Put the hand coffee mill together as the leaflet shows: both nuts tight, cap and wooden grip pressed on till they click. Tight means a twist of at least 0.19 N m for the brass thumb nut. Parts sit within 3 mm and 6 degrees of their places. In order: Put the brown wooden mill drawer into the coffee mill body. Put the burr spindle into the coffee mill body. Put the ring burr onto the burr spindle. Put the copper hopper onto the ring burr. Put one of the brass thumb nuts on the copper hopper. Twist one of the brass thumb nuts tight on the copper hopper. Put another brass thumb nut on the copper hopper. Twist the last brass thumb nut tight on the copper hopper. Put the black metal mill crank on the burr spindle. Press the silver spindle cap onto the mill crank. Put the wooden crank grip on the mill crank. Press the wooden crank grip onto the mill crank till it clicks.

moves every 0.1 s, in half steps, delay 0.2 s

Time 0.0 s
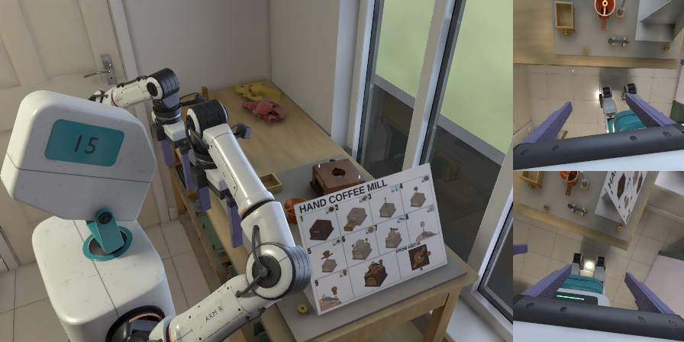C537 R473665424501600500556500417128e503633365 L440675485500600500556501417128e386643523

hold
R500496500 L500496500
R500486500e500486500 L500486500e500486500
R500472500e500470500 L500472500e500470500
R500460500e500460500 L500460500e500460500
R500452500e498456502 L500452500e502456498
R500450500e498456502 L500448500e503454497
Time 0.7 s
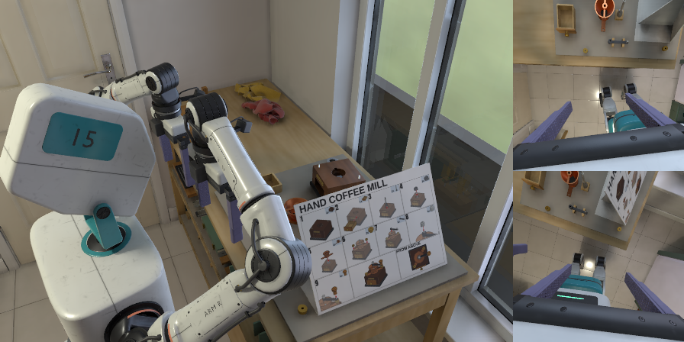C537 R473659424501600500556500417128e503627365 L440669485500600500556501417128e386637523

R500456500e498458502 L500456500e500458498
R500460500e500460500 L500462500e500460500
R500460500e500460500 L500462500e500460500
R500462500e500460500 L500460500e500460500
R500462500e500462500 L500462500e500462500
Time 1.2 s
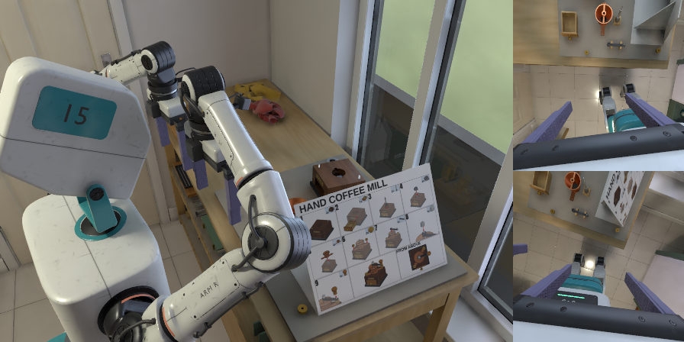C537 R473646424501600500556500417128e503615365 L440657485500600500556501417128e386625523

R500462500e500462500 L500460500e500462500
R500462500e500462500 L500462500e500462500
R500464500e502462500 L500464500e500462502
R500464500e502460500 L500464500e500462502
R500468500e503462497 L500468500e497462503
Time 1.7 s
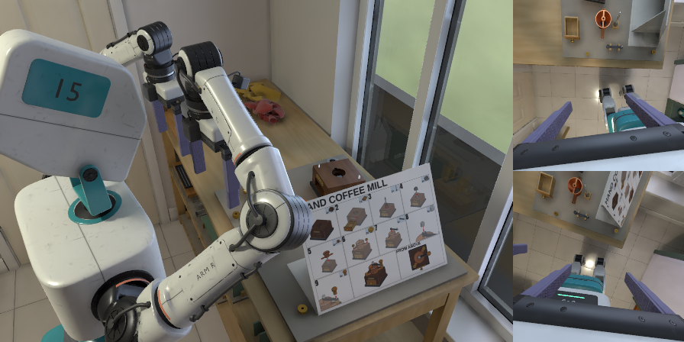C537 R473636424501600500556499417128e503605365 L440646485500600500556501417128e386615523

R500480500e503472497 L500480500e497474503
hold
hold
hold
hold
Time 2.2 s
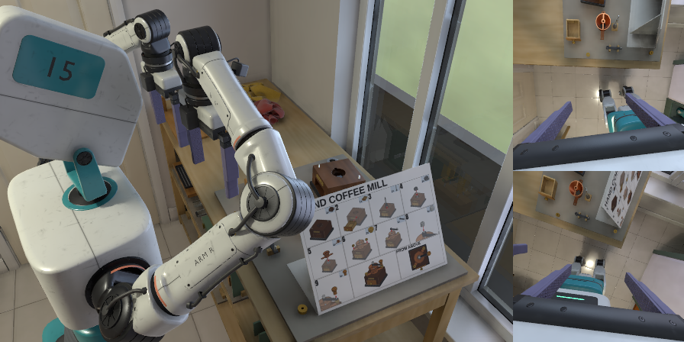C537 R473632424501600500556500417128e503599365 L440642485500600500556501417128e386609523

hold
B500500501
B500500506
B500500515
B500500525
B500500535
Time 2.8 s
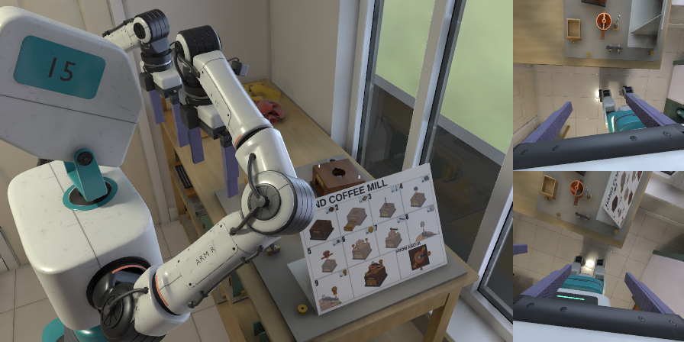C537 R473631425501600500558500419128e504599367 L438642485500600500558501418128e383609523

L498500502 B500500543
B500500551
B500500558
R498500502 B500500564
B500500569
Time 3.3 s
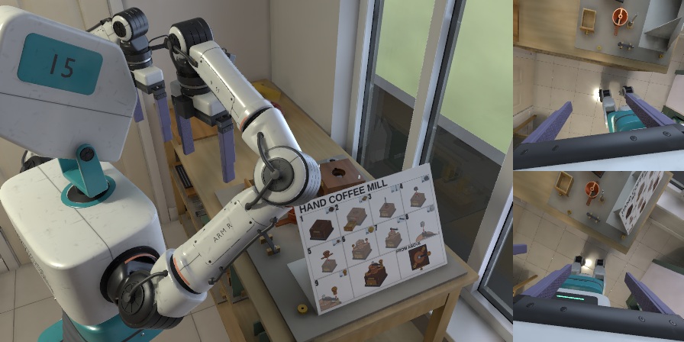C537 R467631438501600500571500430128e508599386 L422642491500600500571501430128e362609518

B500500574
B500500577
B500500579
B500500579
B500500579
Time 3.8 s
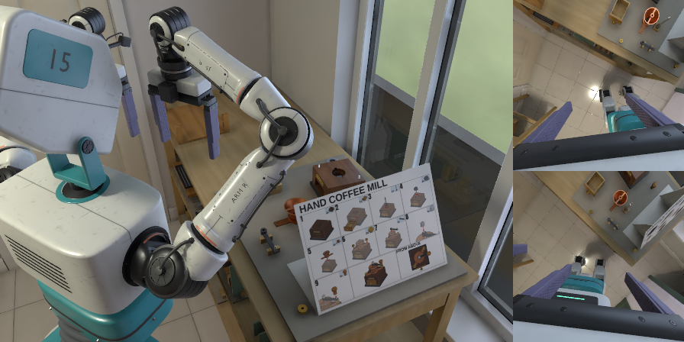C537 R455631453501600500587499450128e509599410 L399642493500600500587500450128e336609506

B500500577
B500500574
B500500570
B500500565
B500500559
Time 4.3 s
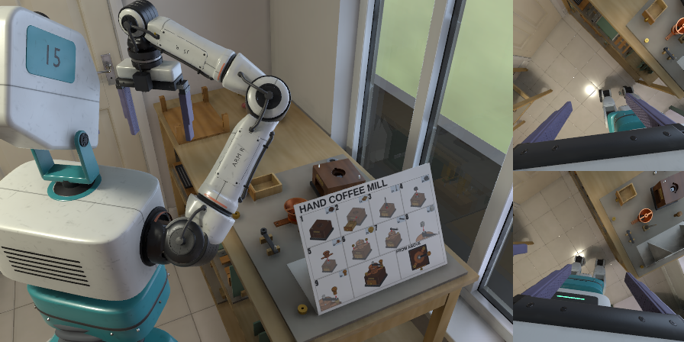C537 R437631467501600500598499478128e501599442 L371642489500600500597500478128e308609482

B500500552
B500500544
B500500535
R502500500 B500500527
L502500500 B500500518
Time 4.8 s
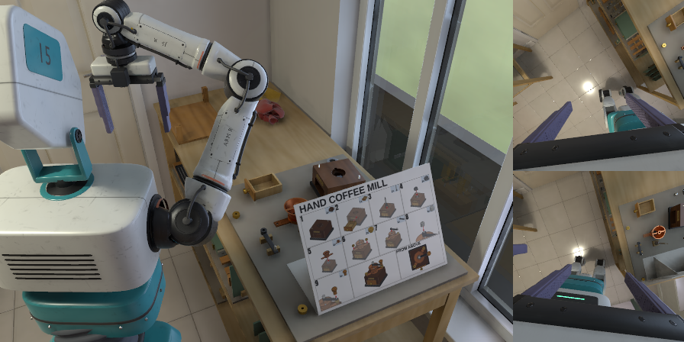C537 R423631473501600500600499498128e489599462 L354642481500600500600500498128e292609460

hold
B506500501
L502500500 B517500499
R501500504 B531500500
B543500500
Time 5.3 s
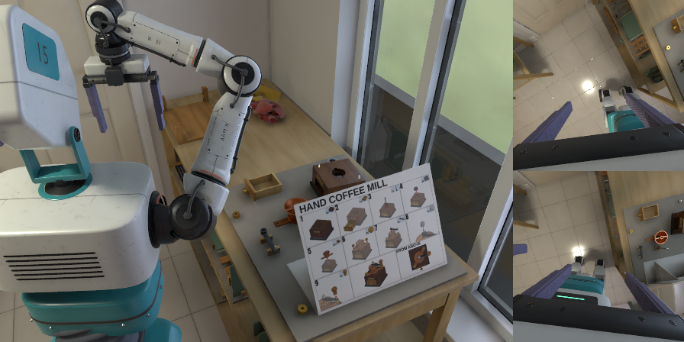C537 R420631476500600501600500502128e486599470 L351641481499600500600501502128e289609457

B552500500
B558500500
B560500500
B559500500
B554500500
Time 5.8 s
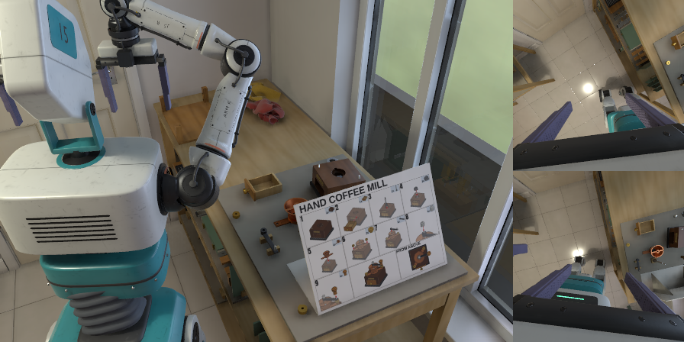C537 R419631506500600501600500502128e485599499 L350642511499600500600501502128e289609486

B545500500
B534500500
B522500500
hold
B500500497
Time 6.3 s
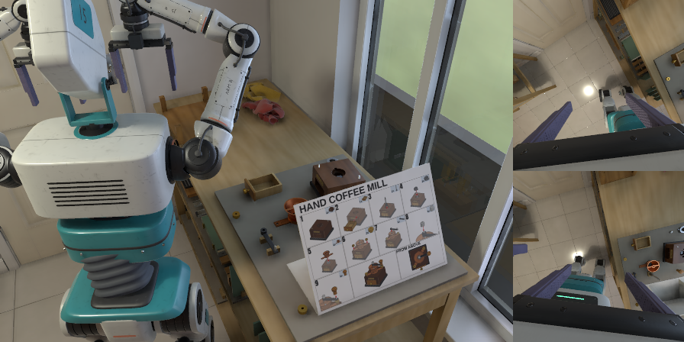C537 R419631529500600500600500502128e485599522 L350642534499600499600501502128e288609509

B499500492
B500500486
B500500480
B501500474
B501500468
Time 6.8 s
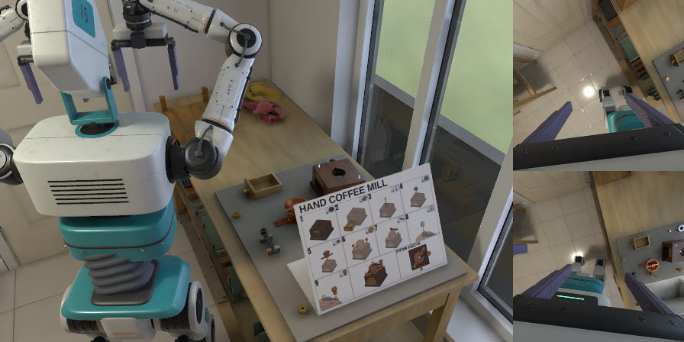C537 R421631528501600501600499499128e486599520 L352642535499600500600501499128e289609511

L502500500 B500500463
B500500459
B500500454
B500500448
B500500444
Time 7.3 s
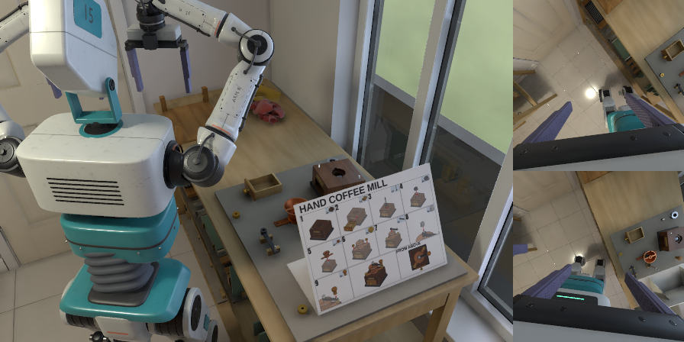C537 R431631524501600501599500486128e494599508 L364642541499600500599501485128e298609525

R502500498 B500500440
B500500436
B500500432
L502500500 B500500429
B500500426
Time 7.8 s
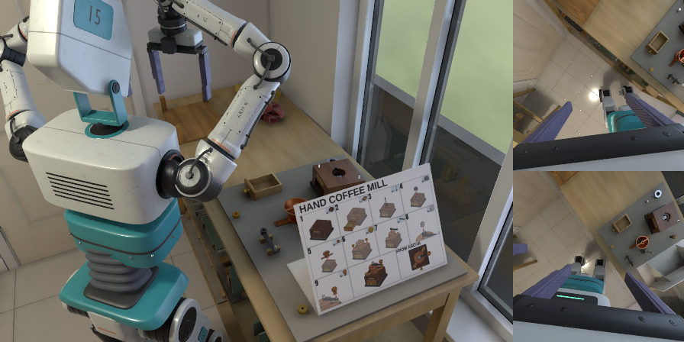C537 R446631515501600500593500463128e504599486 L385642547499600500593501463128e316609546

B500500423
B500500421
B500500419
B500500418
B500500417
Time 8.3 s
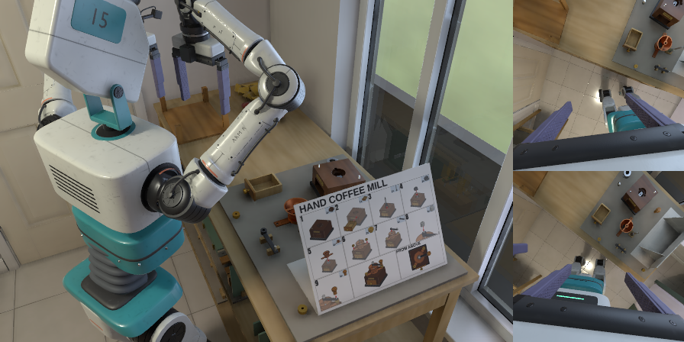C537 R462631499501600500578500438128e508599455 L412642547499600500578501438128e346609566

B500500417
B500500416
B500500416
B500500417
B500500418
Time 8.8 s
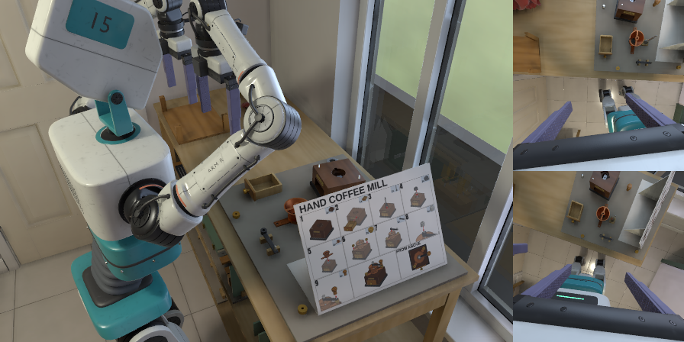C537 R473631474501600500552500414128e500599414 L444642537499600500551501414128e392609578

B500500419
B500500421
B500500423
B500500426
B500500429
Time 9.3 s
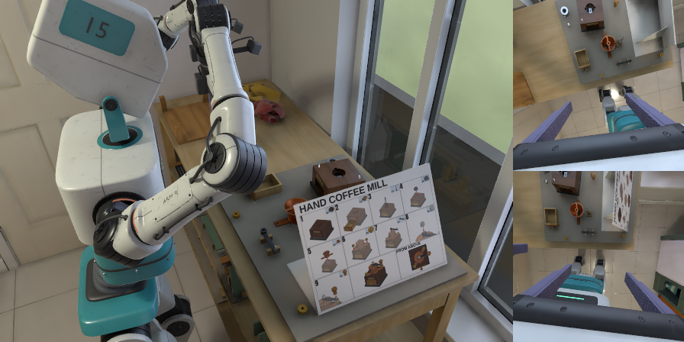C537 R476631453501600500526500403128e487599390 L465642521500600501526501403128e423609576

B500500432
B500500435
B500500439
B500500444
B500500449
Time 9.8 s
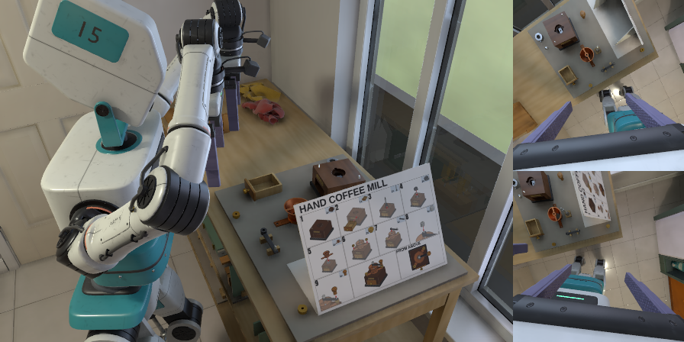C537 R473631433501600500500500400128e466599369 L480642502500600501499501400128e454609566

L500500502 B500500453
B500500458
B500500463
B500500469
B500500474
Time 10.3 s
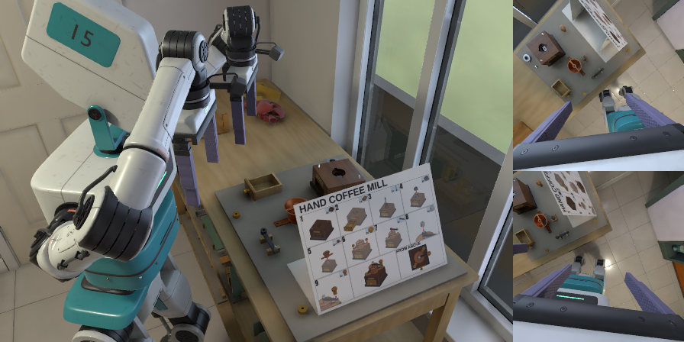C537 R467631420500600500481500402128e448599357 L487642486500600501481501402128e475609553

R502500502 B500500480
B500500485
L500500502 B500500491
hold
hold
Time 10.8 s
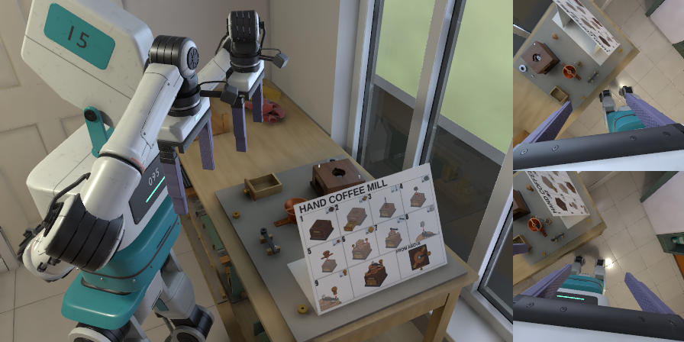C537 R464631414500600499473500404128e439599353 L490642479500600501473501404128e484609545

hold
hold
L502504500500500500488
L510524510e492504517
L520546521502502502500e483508533
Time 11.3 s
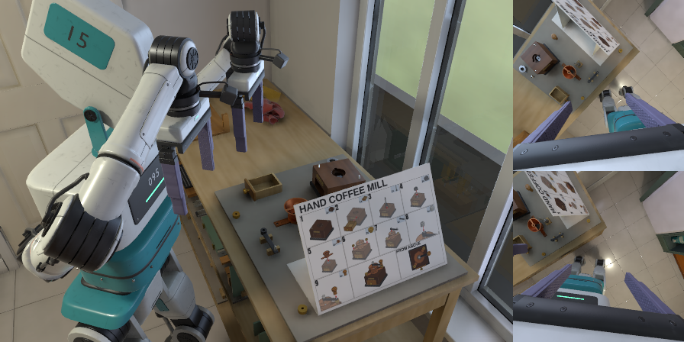C537 R464631415500600499473500404128e439599353 L490642479500600501473501404128e484609545

L530568533501504504500e485522542
L537584539501504506500e495542544
L538592541501502506500
L540592541501502504500
L540590541503504503500
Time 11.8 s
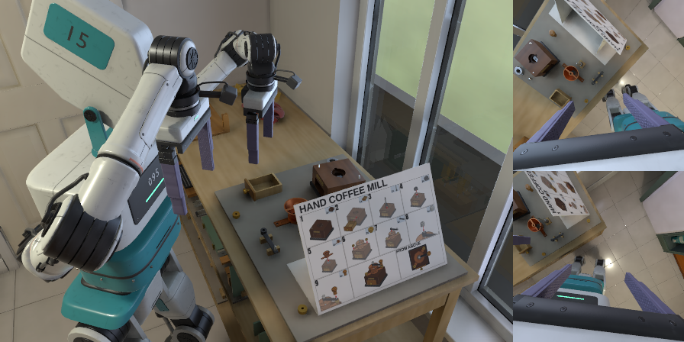C537 R464631415500600499473500404128e439599353 L497659487496600501470500405116e481615554

L538590541503504503500
L538592541501502504500
L540592541501502504500e491538525
L540590541501504504500
L540590541503504505500
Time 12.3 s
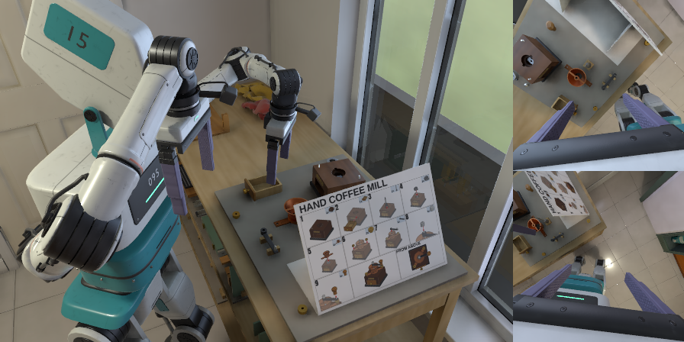C537 R465631415500600499473500404128e439599353 L509687500490599503467500406116e481631564

L538590543
L540590541502502502500
L538590541501504504500
L537584539502504502500
L530566531502502500500
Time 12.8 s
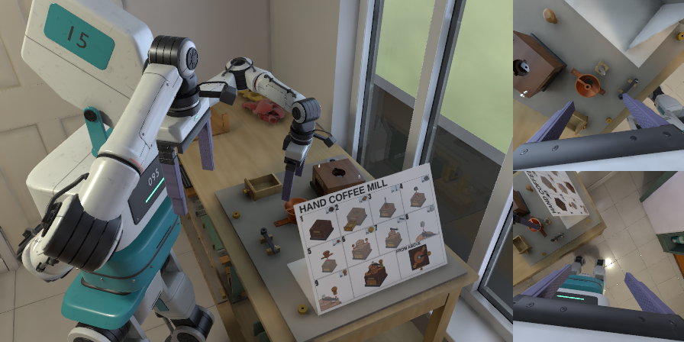C537 R464631415500600499473500404128e439599353 L519712511485599505464499407116e481641566

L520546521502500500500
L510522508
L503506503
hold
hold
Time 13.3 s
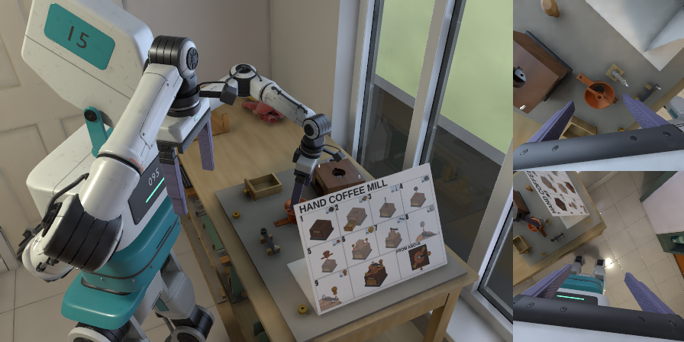C537 R465631415500600499473500404128e439599353 L524723516484598506463500407116e482644565

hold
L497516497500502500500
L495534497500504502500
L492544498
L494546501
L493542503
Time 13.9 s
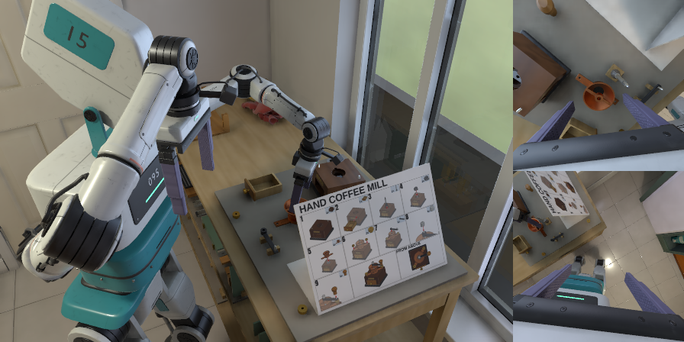C537 R464631415500600499473500404128e439599353 L523728516483598507461500408116e483646564

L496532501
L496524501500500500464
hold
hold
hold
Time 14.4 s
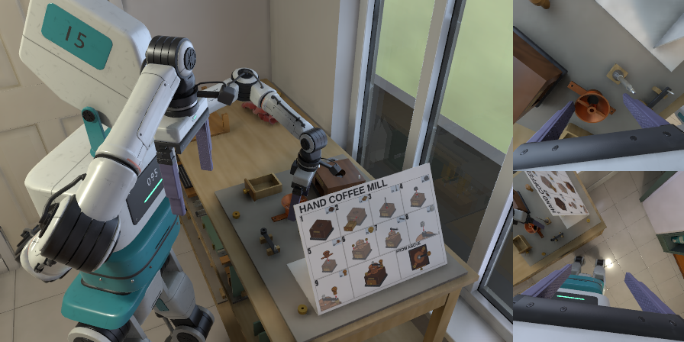C537 R464631414501600500473500404128e439599353 L522734516485598509462503408116e483648564

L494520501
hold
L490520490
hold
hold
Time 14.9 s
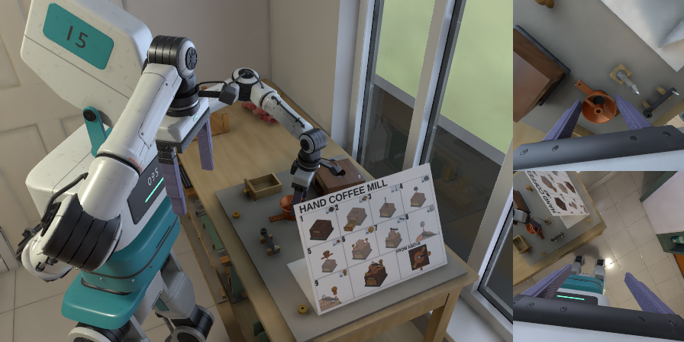C537 R464631415501600499473500404128e439599353 L523734518486598511462505408082e484648564

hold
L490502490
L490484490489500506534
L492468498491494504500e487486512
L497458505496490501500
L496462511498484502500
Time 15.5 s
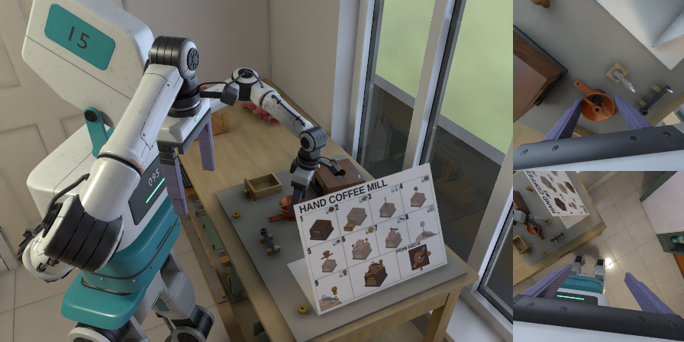C537 R465631414500600499473500404128e439599353 L522732516484598508462502407080e483647564

L495472513498480502500
L496480511500484500500
L498486508500488500500
L499492504
hold
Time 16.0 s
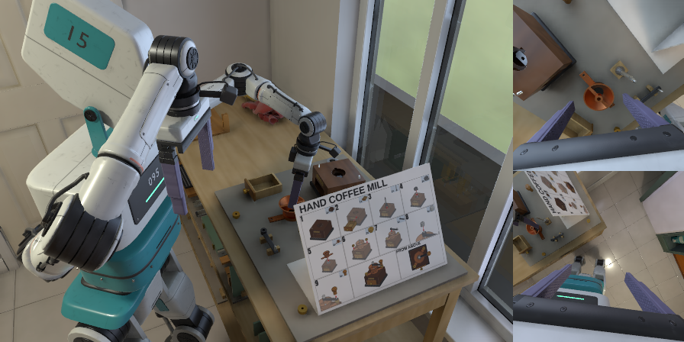C537 R464631415500600499473500404128e439599353 L520723519483598504477500403116e478645569

hold
L500502500
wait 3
L494518499
L490536500
L489546502
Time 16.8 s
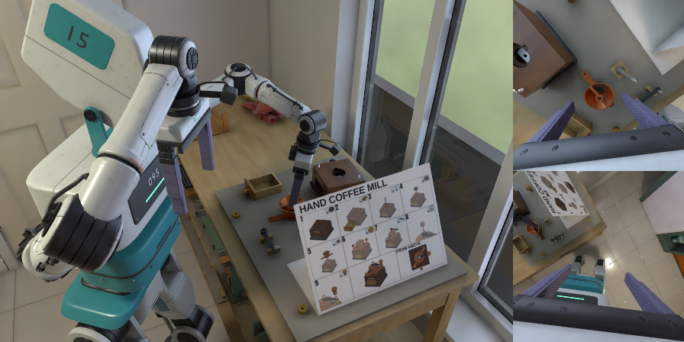C537 R464631415500600499473500404128e439599353 L520723520483598504478500403116e478645569

L491548502
L493544503
L494534501
L496518499
L500506500
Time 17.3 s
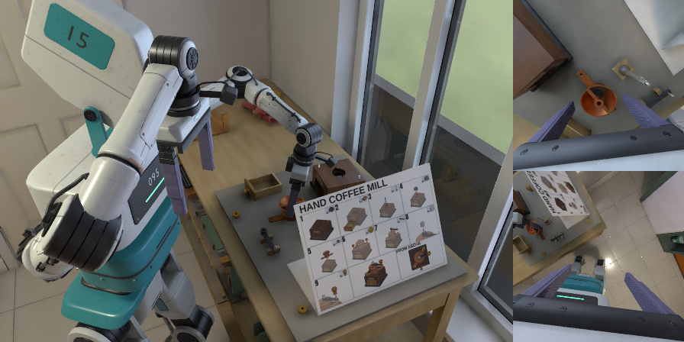C537 R464631415500600499473500404128e439599353 L518734520483598504477500403116e478648569

hold
L500500500500502500464
hold
hold
hold
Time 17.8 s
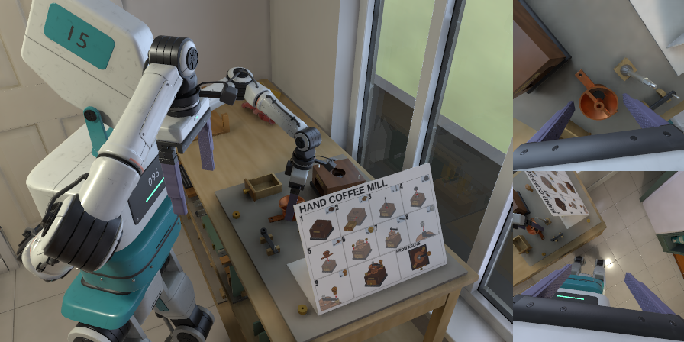C537 R464631415500600499473500404128e439599353 L517737520483598504477500403116e478649569

hold
hold
hold
hold
L494480501500492500492
L484460499500484500500
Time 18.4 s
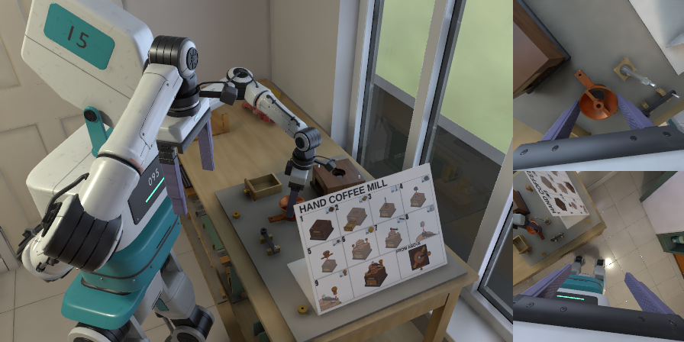C537 R464631415500600499473500404128e439599353 L517737520483598504477500403087e478649569

L470458496500472500500
L457468493500460500500
L449482491500454500500
L446490493500452502500
L446496493500450502500
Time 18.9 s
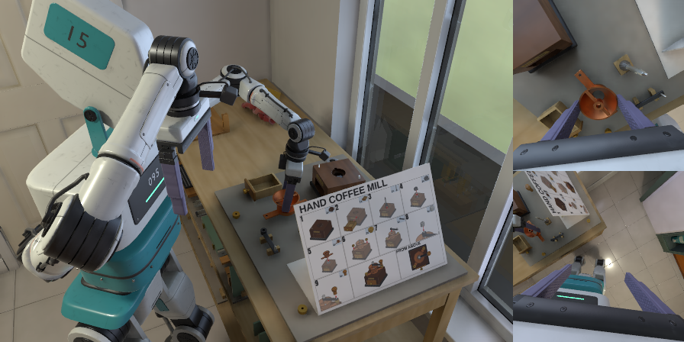C537 R465631415500600499473500404128e439599353 L511729519483599501498500400087e473648573

L449500491500450502500
L452506494500454500500
L458510495498460500500
L468510495498472502500
L480510496500482502500
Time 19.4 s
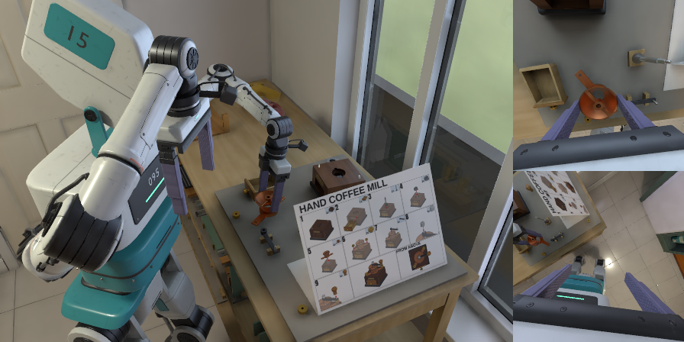C537 R465631415500600499473500404128e439599353 L497729517485599493543500410087e461649580

L486514499502486500500
L486520499500488500500
L490524500500492502500
L496524499500496500500
L498514500
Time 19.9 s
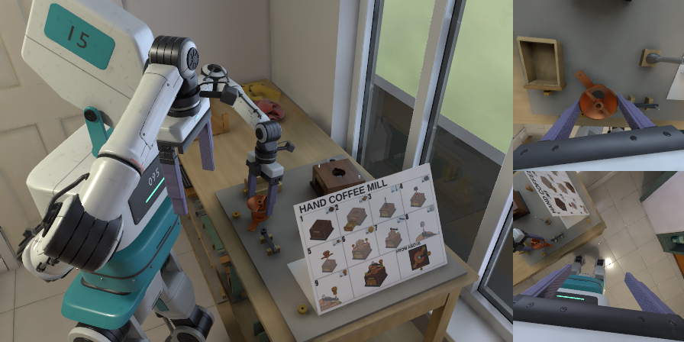C537 R465631415500600499473500404128e439599353 L491733516486599490560500420087e456650582

hold
hold
L500502500500500500517
hold
hold
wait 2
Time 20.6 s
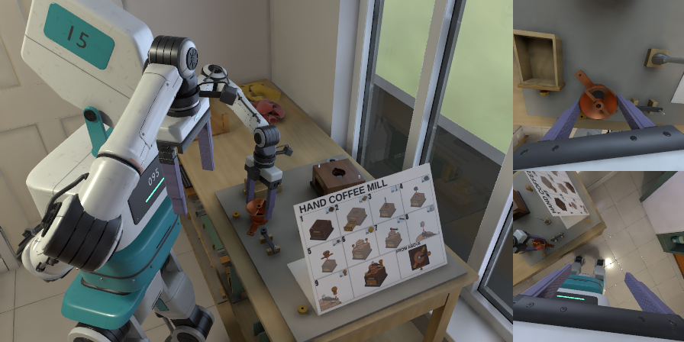C537 R464631415500600499473500404128e439599353 L490737516486599490561500421087e456651582

hold
L500484500
L500458500
L500440500500502500500
L500434502500506502500
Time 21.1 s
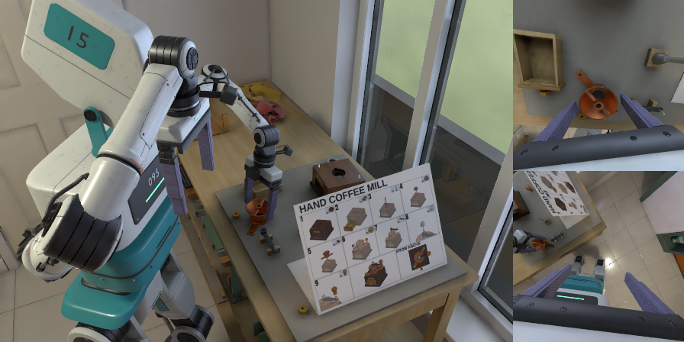C537 R465631415500600499473500404128e439599353 L490736516486599490561500421104e456651582

L499446506500518500500
L495468513502538498500
L493484521502556498500
L493494525500566498500
L492498527501570496509
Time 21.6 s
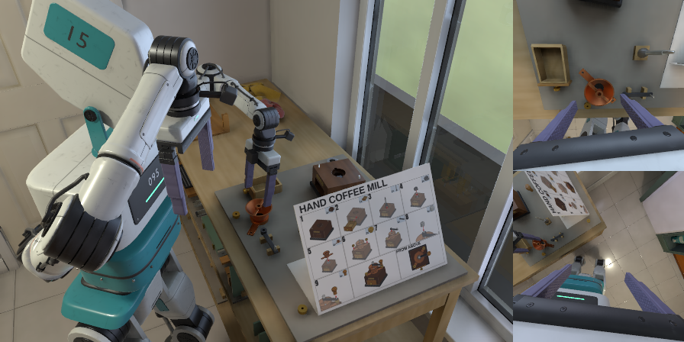C537 R464631415500600499473500404128e439599353 L490721518486599493543500410104e454650583

L492500527501572496500
L494504527501572496500
L495506525501572496500
Re500500500 L495506525499572496500e480510506
L495506525498570498500
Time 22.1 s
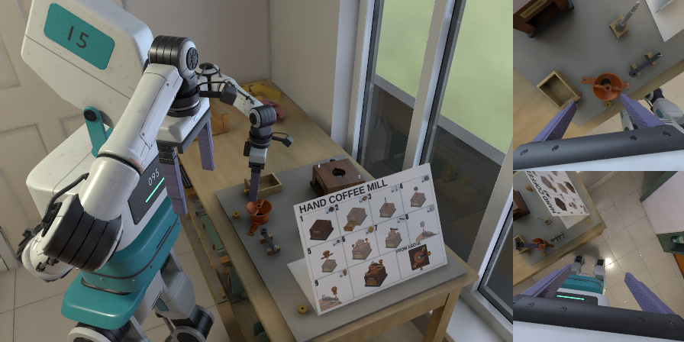C537 R464631415500600499473500404128e439599353 L488721525487599502483500401113e451650584

L497506526498570498500
L495508525498572498500
L495508523499572496500
L493510523498572498500e458514507
L493510523496572499500e456516505
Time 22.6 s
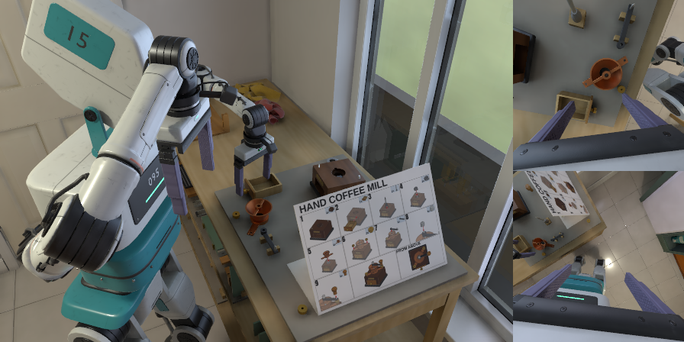C537 R465631415500600499473500404128e439599353 L486723532493600507425499434113e443652585

L495510523496572499500
L495510523497572497500
L493508521496572499500
L493508523498572500500
L495510523498572500500e462506498
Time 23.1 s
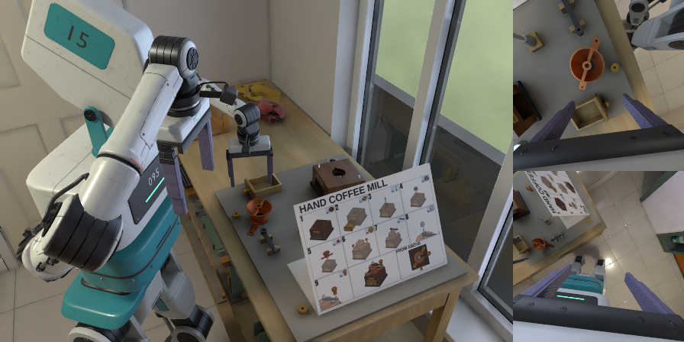C537 R465631415500600499473500404128e439599353 L485725538500600506400500498113e431654587

L493510523498572502500e464504498
L493508523498572502500e470502496
L491508523498570502500e468498497
L492510521497570503500e474500498
L492508519499562504500
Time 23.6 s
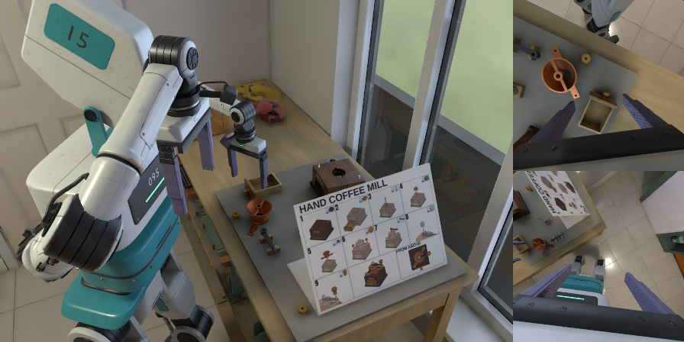C537 R464631415500600499473500404128e439599353 L482728545502600502426500567113e418655586

L495506515500546502500
L498504510500528500500
hold
hold
hold
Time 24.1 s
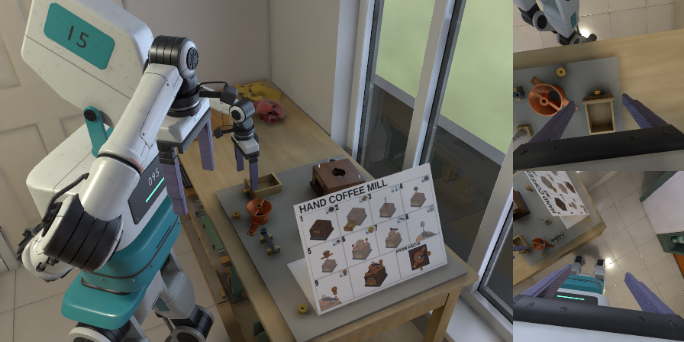C537 R464631415500600499473500404128e439599353 L481730549500600500461500592113e416654586

hold
hold
L498520498
L497540493
L499550496e514500501
L500550498e514504501
